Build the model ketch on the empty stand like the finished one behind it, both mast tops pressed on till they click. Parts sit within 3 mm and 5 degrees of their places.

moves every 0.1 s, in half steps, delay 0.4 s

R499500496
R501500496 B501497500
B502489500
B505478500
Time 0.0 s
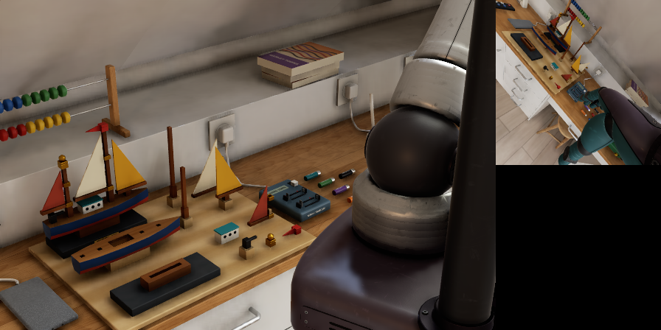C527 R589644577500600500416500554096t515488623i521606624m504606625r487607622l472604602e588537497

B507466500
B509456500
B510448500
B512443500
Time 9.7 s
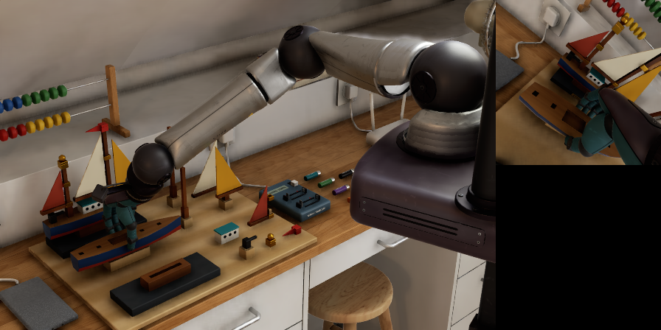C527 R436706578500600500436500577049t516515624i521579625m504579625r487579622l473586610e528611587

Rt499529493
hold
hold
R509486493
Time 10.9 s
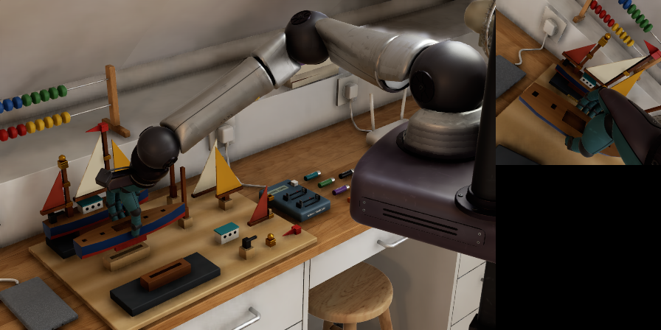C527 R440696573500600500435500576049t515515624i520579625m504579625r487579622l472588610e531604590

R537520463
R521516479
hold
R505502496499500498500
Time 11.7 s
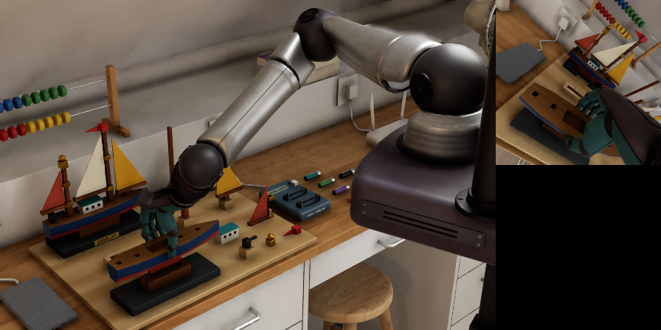C527 R458696555500600500433499574049t515515624i520579625m504579625r487579622l472588610e534605592

R502506499501502502500
R502510499
R502510499
R502508499t499528493i500483497
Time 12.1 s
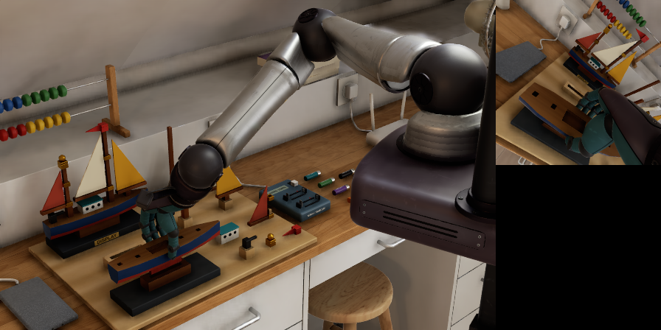C527 R458697555500600500433500574049t515515624i520579625m504579625r487579622l472588610e534604592

R502506499
hold
hold
hold
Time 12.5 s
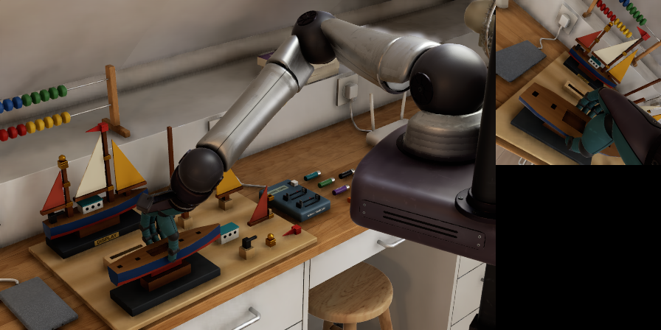C527 R458698555500600500434500575049t515515624i520579625m504579625r487579622l472588610e534606592

R502508499
R502516499
R502522499
R502522499t500522496i500487498m501493499r501497499
R502516499t500508500i500496500m500498500r500499500e502516499
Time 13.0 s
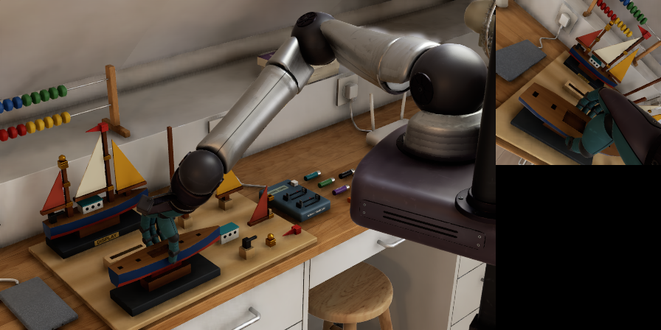C527 R458699555500600500434499575049t514515624i521579625m504579625r487579622l472588610e534606592

R502510499t500499500i500501500m500501500r500501500
Rt500497500i500503500m500503500r500503500l500503499
Rt500496500i500505500m500505500r500505500l500505498
Rt500491500i500509500m500509500r500509500l500508497
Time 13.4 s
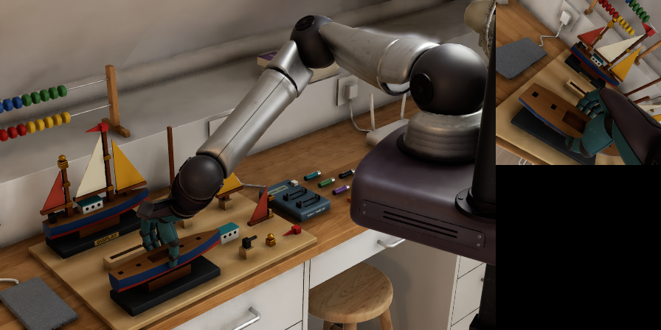C527 R458702555500600500434499575049t514515624i521579625m504579625r487579622l472588610e533608591

Rt500493500i500506500m500505500r500506500l500505498
Rt500496500i500503500l500501500
R504498501t500495500i500505500m500505500r500506500l500502499
R516492512t500494500i500506500m500506500r500507500
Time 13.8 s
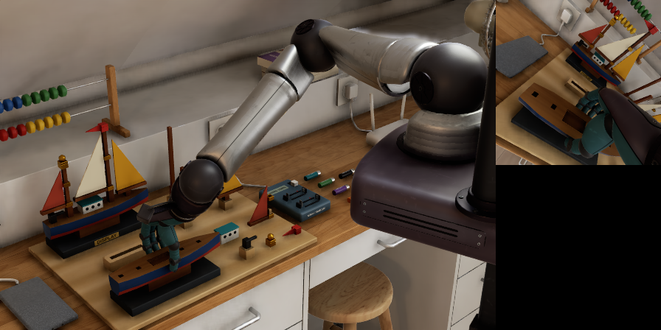C527 R458704555500600500434500575055t515512624i521582625m504582625r487582621l473590609e533609591

R534488526
R562482545499500502500r500502500e569474537
R586480561e593468544
R604482573497502503500e617466548
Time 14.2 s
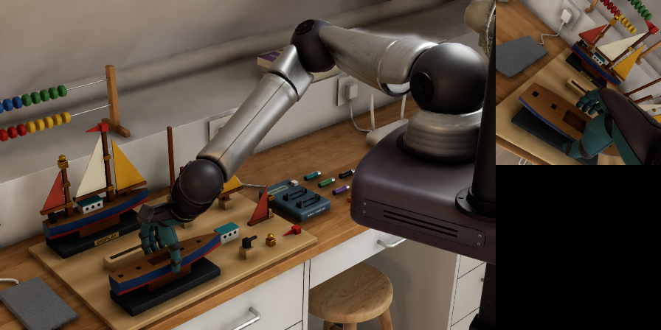C527 R458704555500600500434500575069t515505624i521589626m504588625r487589622l473593608e533610591

R610486575497502503500e626462543
R612494574497502503500e633464537
R611498571497502503500e630468526
R595504558497502503500e615476518
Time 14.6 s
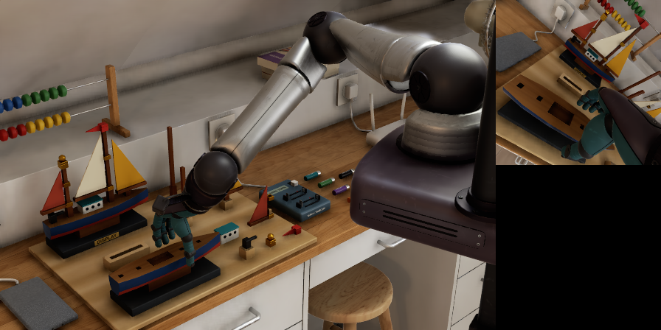C527 R466701561499600500434499575079t515499624i521594626m504593625r487594622l473596607e542606596

R575504543
R544504525
R522502511
hold
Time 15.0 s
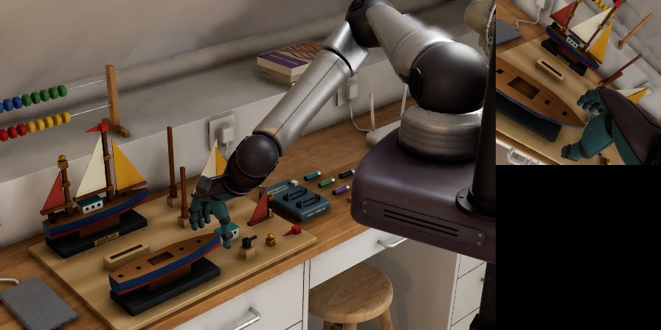C527 R484700573497600498435499576079t514499624i521594625m504593625r487594622l473596607e563600602

hold
hold
hold
hold
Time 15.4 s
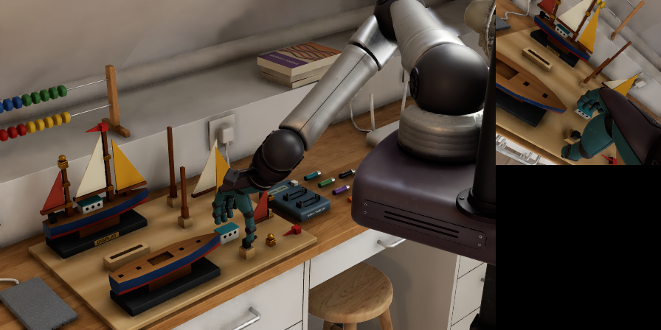C527 R493701579496600497435500576079t514499624i521594625m504593625r487594622l473596607e574598603

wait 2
Ri500501500l500499501
Rt501498500i499504500m500486497r500493500l500498501
Rt501493500i497508500m501467484r501467491l501482504
Rt500490499i495510499m502455463r502449467l506453493
Rt500491498i495507498m502467457r502456451l507445467
Rm502483470r502480457l504464450
Rr501496476l500491460
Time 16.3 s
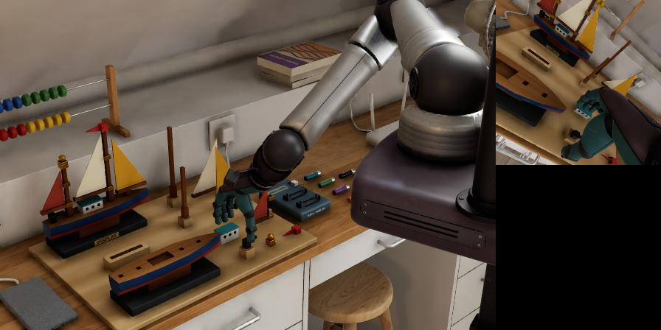C527 R493701579496600497435500576079t515499624i521595626m504591625r487593622l473595607e574598603

Rt500499500m500498493l500502484
Rr500499497
R502498501t500516502i500486502r500500498l501501497
R512496505i500483502
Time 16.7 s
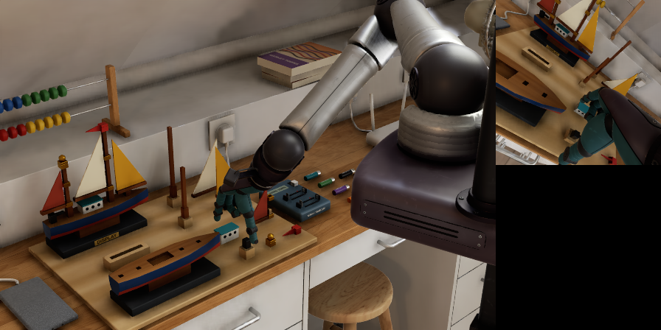C527 R493701579496600497435500576071t515489623i515605624m506545581r489540576l479536579e574598603

R522498512t500514501i500485501r500500499
R532504516t500509500i500489500l500500499
R532512518t500510500i500489500
R525522514t500511500i500489500e527516501
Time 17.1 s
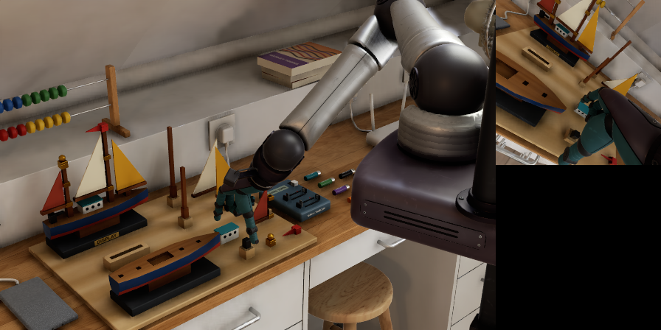C527 R493701579496600497435500576068t515490624i515603624m506543575r490540567l479539562e574598603

R514524506498500501500t500510500i500489500
R507518502t500509500i500495500
Rt500508500i500494500
Rt500502499i500494499
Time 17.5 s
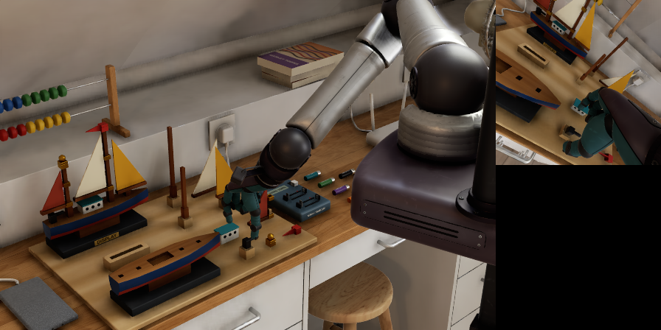C527 R497701581496600497435500576041t515508625i515584626m506543575r490540566l479539560e578597603

Rt500501500i500497500
Rt500506499i500493499m500500499
Rt500502500i500499500m500501500
R501504498t500505499i500495499
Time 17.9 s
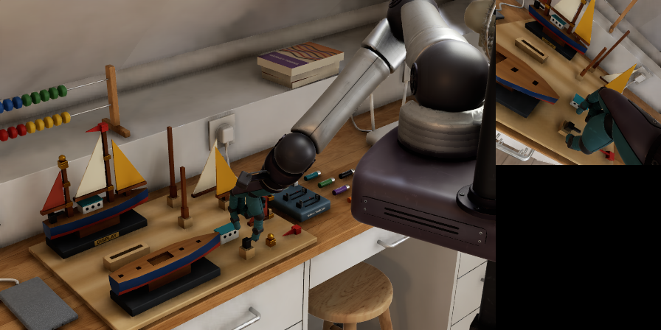C527 R499705582496600496435500576024t515519625i515574626m506543574r490540566l479539560e580599603

R501510498t500502500i500498500m500500501
R501520498t500504500i500497500
R502530499
R502532499t500501500i500499500m500500499r500500499
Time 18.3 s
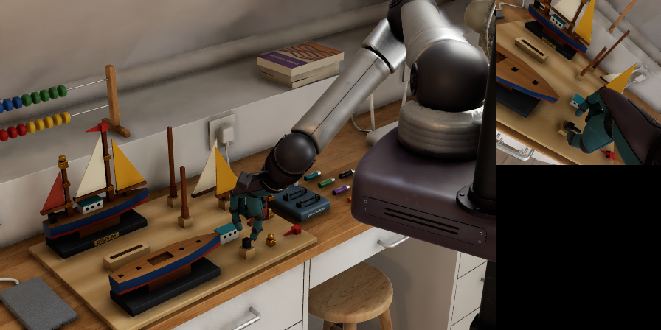C527 R499705582496600496435500576017t515524624i515568625m506543574r490540566l479539560e580599603

R502526499t500501500m500501500r500500499
R501516498t500501500i500499500m500500499
Rm500500499r500500499l500500499
Rm500500501r500500501l500499500
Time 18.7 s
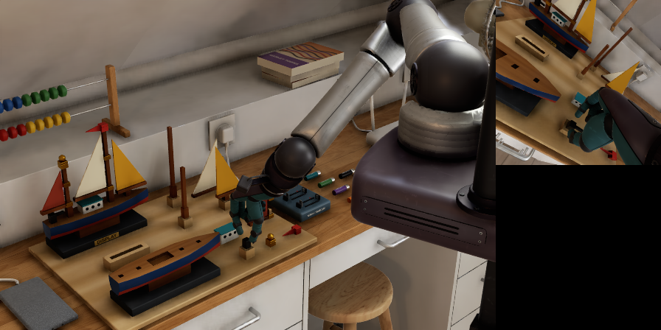C527 R499707582496600496435500576013t515527624i515566625m506543575r490540566l479539560e579602603

Rt500502500i500499500m500500499r500501500l500500499
Rm500500501r500500501l500500501
Rt500504500i500496500
Rt500504500
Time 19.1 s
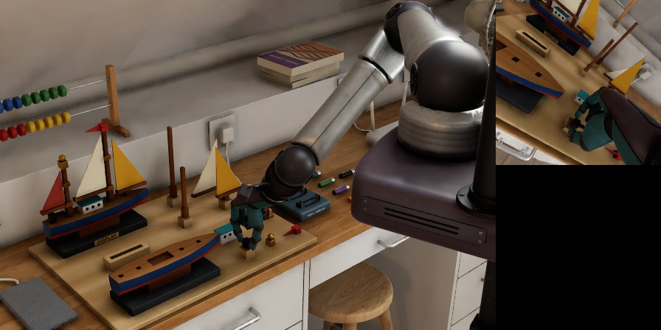C527 R499711582496600496435500576011t515528624i515565625m506543574r490540565l479539559e579605603

Rt500504500i500496500
Rt499504500i500496500
Rt499504500i500496500
Rt499500500i500499500
Rt500501499i500499499m500500499r500500499l501500499
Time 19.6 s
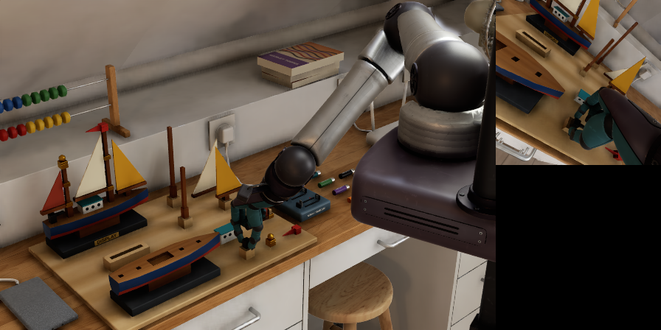C527 R499711582496600496435500576006t515531624i516562625m506543574r490540566l478539560e579605603

R502494499t501501499m500500498r500500498l501500498
R502486499t501504499i500497499
R500472500m500500498e502482499
R499460498r500501499e504472501
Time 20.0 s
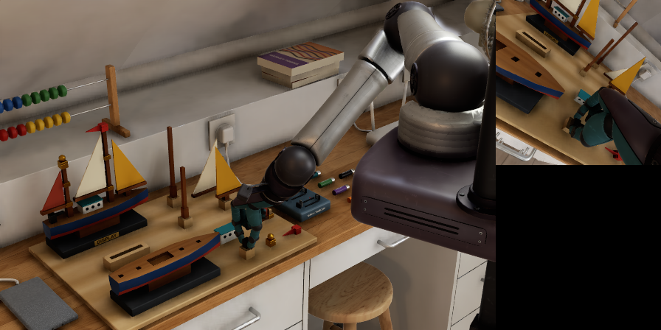C527 R499711582496600496435500576003t515534625i515560626m506543574r490540566l478539560e579605603

R501458498e507472502
R501464498l500500499
R501476498
hold
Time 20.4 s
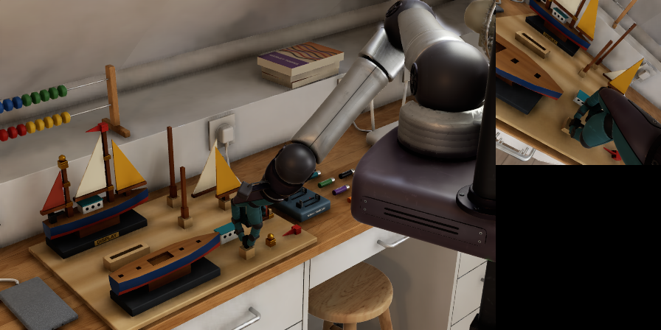C527 R499709582496600496435500576003t515534624i516560625m506544572r490540564l479539558e579603603

hold
hold
R497484497
R492466492
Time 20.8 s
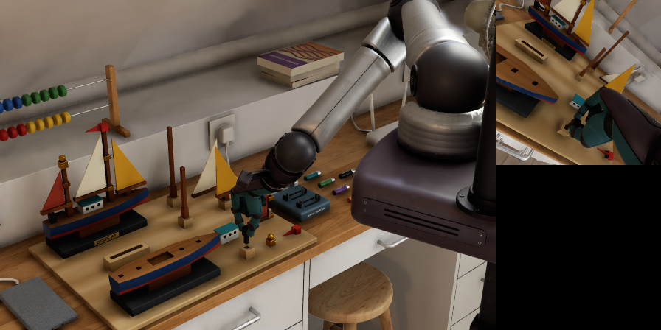C527 R499703582496600496435500576003t515534624i516560625m506544572r490541564l479539557e580599603

R471444477
R449432460e447464496
R426432442e419476494
R410440430502502499500e400488493
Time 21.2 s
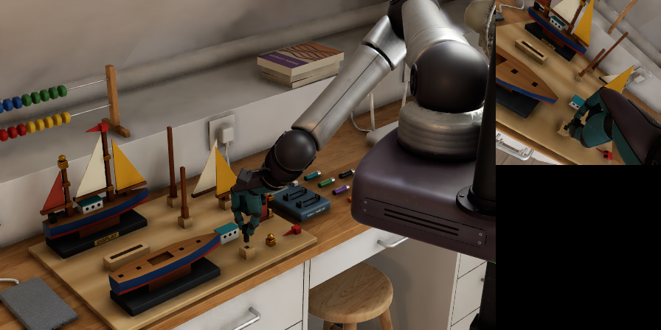C527 R499703582496600496435500576003t515534624i516560625m506544572r490541563l479539557e580598603

R399452422e382502485
R396464419e376510479
R394474418500500500500e373512471
R393480416e378518466
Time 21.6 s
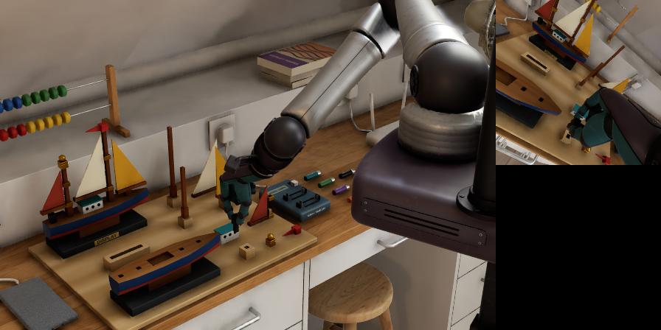C527 R492693578496600496435500576003t515534624i516560625m506544572r490541563l479539557e573592603

R391486416e375522454
R391494416e380526449
R392502418e384532441
R394510420e388534434
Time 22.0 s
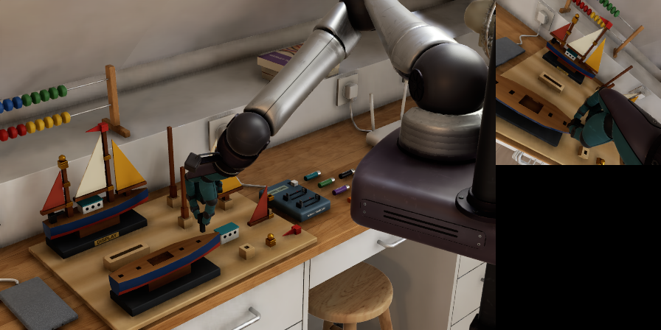C527 R475687565496600497436500577003t515534624i516560625m506544572r490541563l479539557e554593600

R402520426e401536434
R416528436
R442532456
R466530474
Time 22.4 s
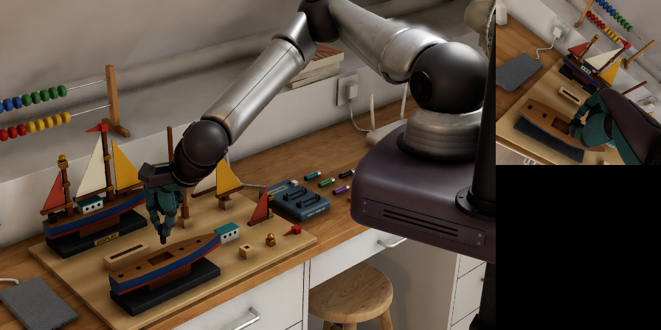C527 R457685552496600497436500577003t515534624i516560625m506544572r490541563l479539557e534596592

R487522489
hold
hold
hold
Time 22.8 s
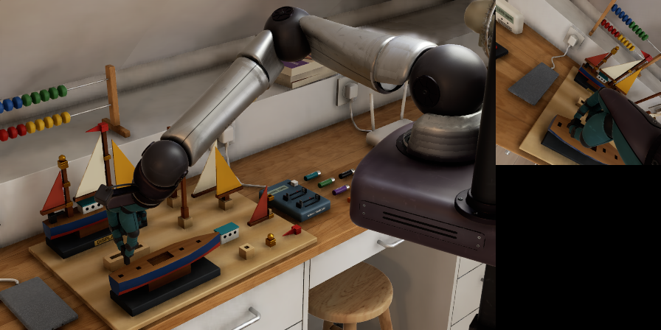C527 R442690541497600497436500577003t515534624i516560625m506544572r490541563l479539557e519602582

hold
hold
hold
R504498501
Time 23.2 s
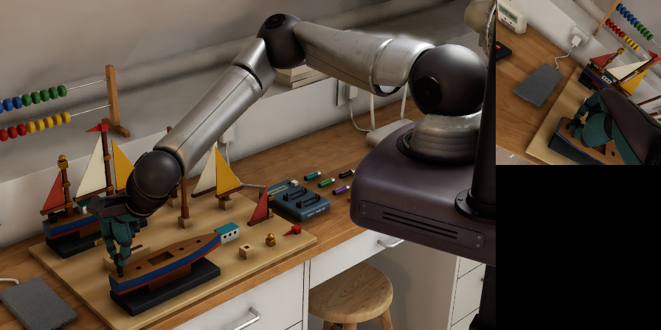C527 R440693539496600497436500577003t515534624i516560625m506544572r490541563l479539557e517604580

hold
hold
R502498501
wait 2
R502502501
R502506501
R502508501
R502508499
R502508499
R502508499
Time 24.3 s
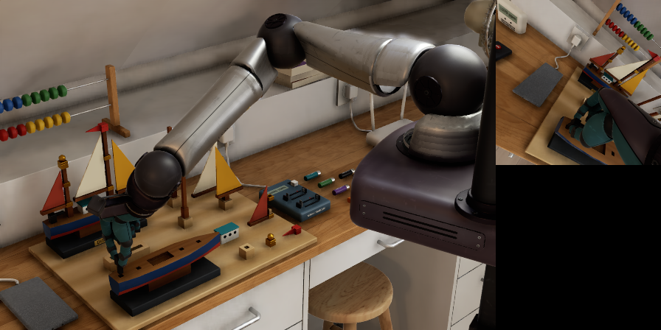C527 R440693540496600497436500577003t515534624i516560625m506544572r490541563l479539557e518604580

Re499512498
hold
hold
hold
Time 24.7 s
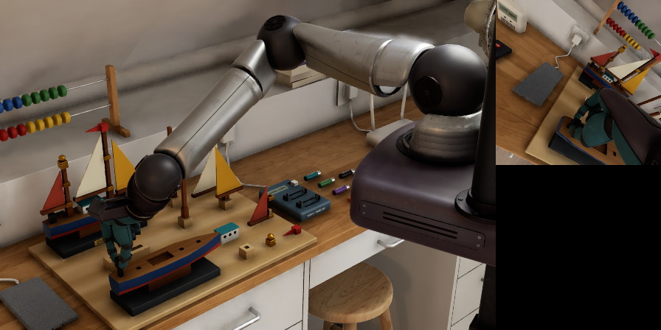C527 R440694540496600497436500577003t515534624i516560625m506544572r490541563l479539557e517605580

hold
R504506501
R504514499
R504522499
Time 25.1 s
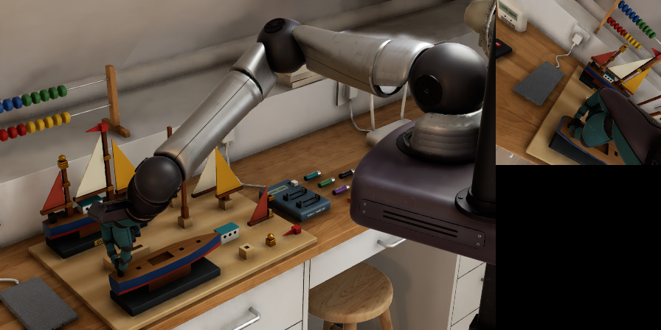C527 R440695540496600497436500577003t515534624i516560625m506544572r490541563l479539557e517606580

R502522499t501502500i500498500
R502516499t500501500i500499500
Rt500499500i500501500
Rt500497500i500503500
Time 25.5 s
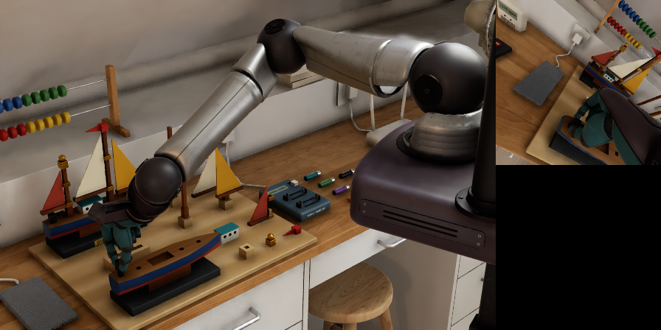C527 R440696540496600497436500577003t515534624i516560625m506544572r490541563l479539557e517606580

Rt500496500i500504500
hold
Rt500497500m500500501r500500501l500500501
Rm500500502r500500502l500500502
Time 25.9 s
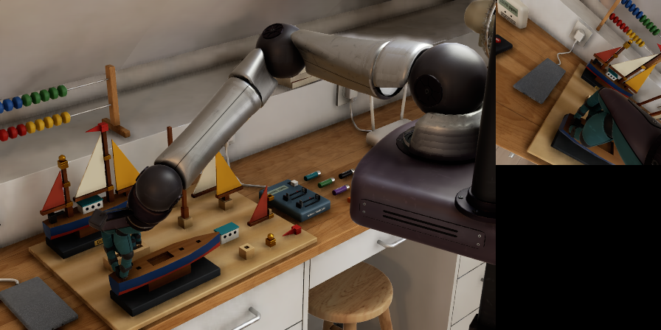C527 R440699539496600497436500577003t515533625i515560626m506544572r490541563l479539557e517608579

hold
Ri500501500
R505498503t500495500i500505500m500500501r500499501
R513494511t500490500i499511500
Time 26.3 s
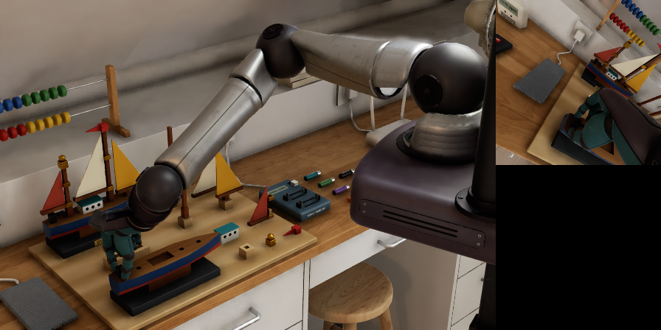C527 R440699539496600497436500577010t515529624i516564626m506544573r490541564l479539558e517608579

R527488523
R549482549e552484546
R568480572497500503500
R582480591495500505500t500499500
R589482602492500508500e624470578
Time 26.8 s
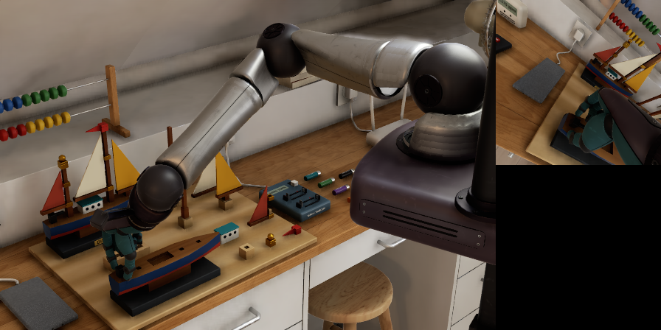C527 R441699540496600497436500577020t515523625i515571626m506544574r490540566l479539559e517608580

R590484606493502510500e632470571
R590488608491502511500e640478562
R588492608491500511500e643474551
R588498608491500511500e644476541
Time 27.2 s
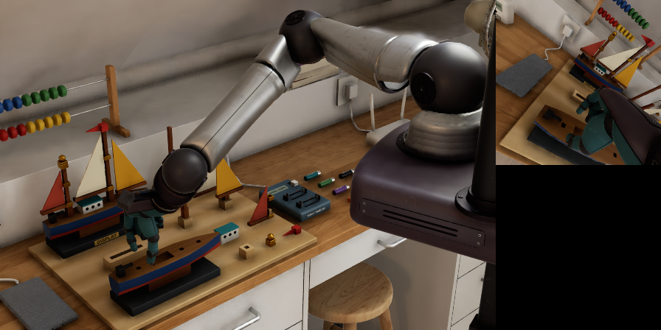C527 R451696552494600496436500577026t515519624i515575626m506544574r490540566l479539559e528604588

R587504609491500511500e641480529
R584510607491500511500e638486519
R584518607491500511500e631498509
R581530604492500508500e621504503
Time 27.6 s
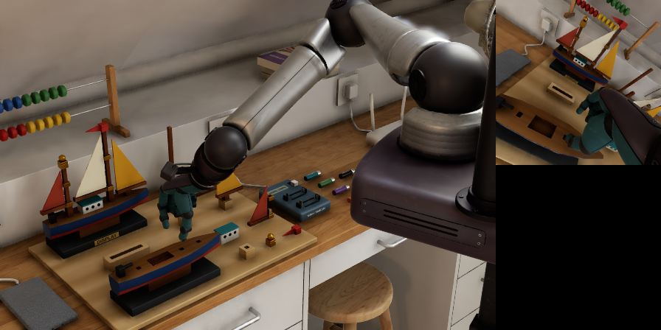C527 R465694569488599490436500577026t515519624i515576626m506544574r490540566l479539559e550600599

R572544594e598520500
R561558578497500503500
R542560553
R525552528
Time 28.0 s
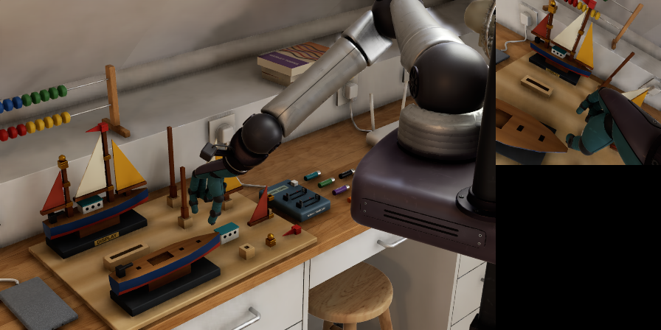C527 R479696587482597485436500577026t515519624i515576626m506544574r490540566l479539559e573597603

R509532510
hold
hold
hold
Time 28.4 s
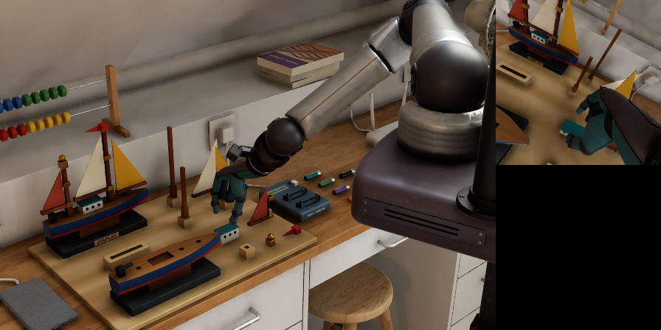C527 R488705599480597483436501577026t515519624i515576626m506544574r490540566l479539559e586601603

hold
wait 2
R499498496
hold
hold
